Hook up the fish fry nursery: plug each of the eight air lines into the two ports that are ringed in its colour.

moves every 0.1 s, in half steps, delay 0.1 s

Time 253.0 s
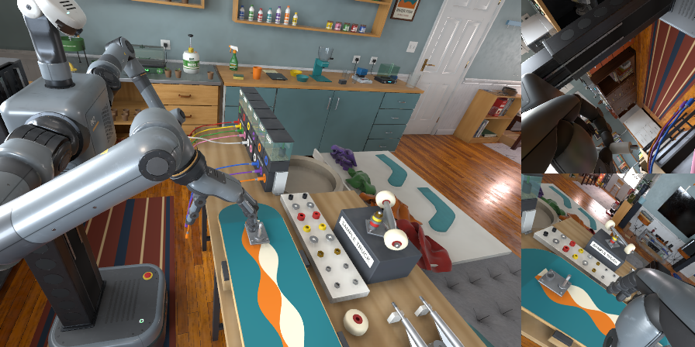C534 R490599353500600500598500521096t517487622i529606623m506607625r482607621e398591309 L427652508565512425576482563000t516463607i524448609m506455563r486457556e359573561

L516444500532534482500
L522450495536530484500t503490496i499510494
L530458489542522485500t502494497i499507496
L536464484547516486500t502495498i499506497
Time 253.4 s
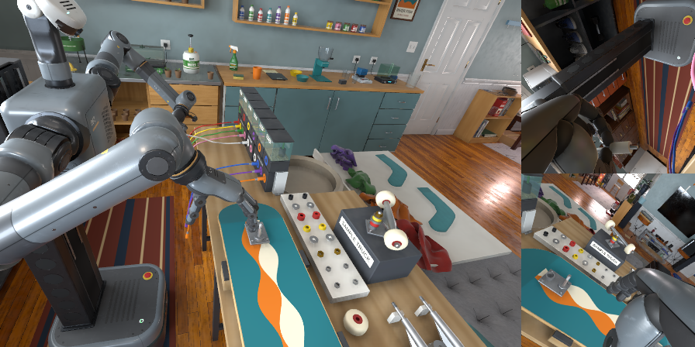C534 R490599353500600500598500521096t517487622i529606623m506607625r482607621e398591309 L429640508545525414585460533000t516463607i524448609m506455563r486457556e356568559

L541468480548512487500
L542470479550510486500
L543472476550508486500
L543472476550508486500
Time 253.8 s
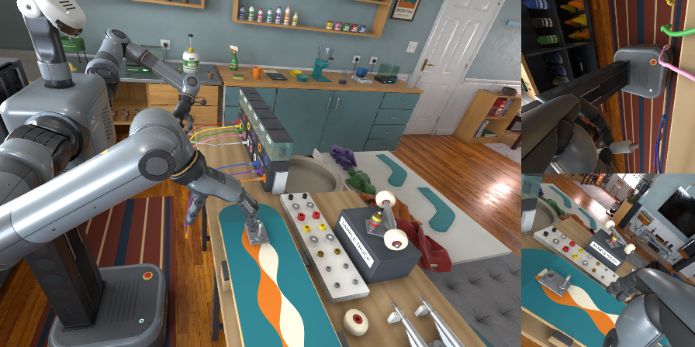C534 R490598353500600500598500521096t517487622i529606623m506607625r482607621e398591309 L438633505541551424582443506000t516464608i524448610m506455563r486457556e358566559

L543474476552508485500
L543474476552508485500
L543474476553506486500e580488498
L543476476553506486500
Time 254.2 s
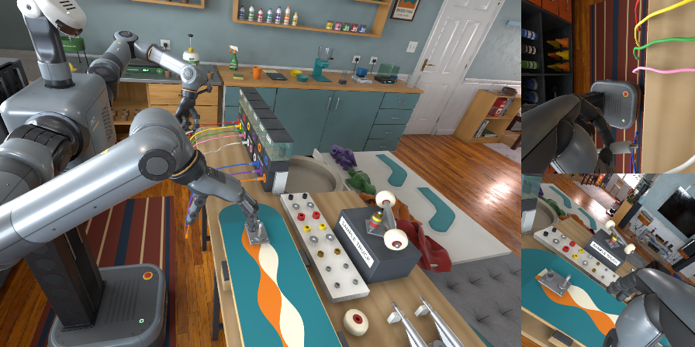C534 R490598353500600500598500521096t517487622i529606623m506607625r482607621e398591309 L446628501543569442575437481000t516464608i524448610m506455563r486457556e369567560

L543476474552506485500t502494497
L541478475550506486500t503492497i500508495
L541480475550506486500t502494497i499507496
L543486476548506487500
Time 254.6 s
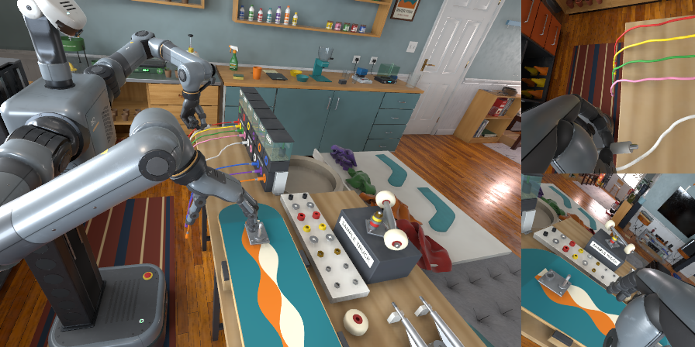C534 R490599353500600500598500521096t517487622i529606623m506607625r482607621e398591309 L456623496550582473565444450000t516464608i524448609m506455563r486457556e390563556

L544500478543506489500t503492497i500508495
L545514480536506494500t503491496i499509494
L548532483529504498500t503492496i500508495
L550548486522502498500t502494497i499507496
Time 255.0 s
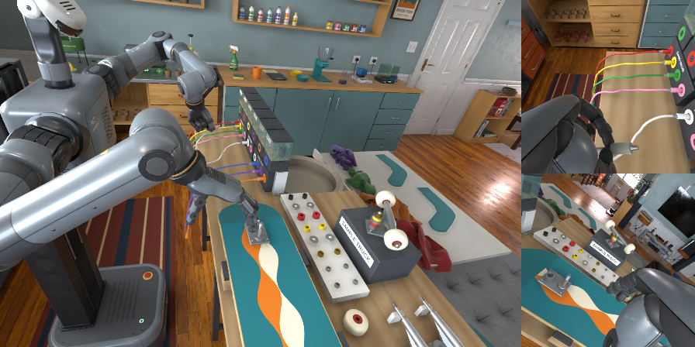C534 R490599353500600500598500521096t517487622i529606623m506607625r482607621e398591309 L466622492556583498558459430000t516464608i524448609m506455563r486457556e410561545

L553560489517500499500
L553566489514500502500t503492497
L551570490510500503500t503491496i499509494
L551568493508500501500t503490496i499510494
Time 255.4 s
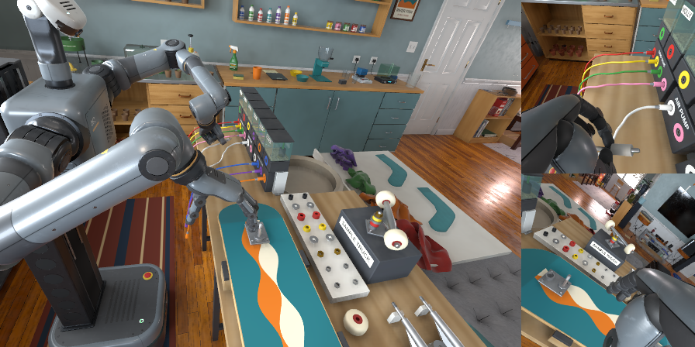C534 R490598353500600500598500521096t517487622i529606623m506607625r482607621e398591309 L478634489556582510558469424000t515464608i524448610m506455563r486457556e424565535

L546564497507500502500t503489495i499511493
L543560499504500502500t504488494i499512492
L535552503
L527540504t504488494
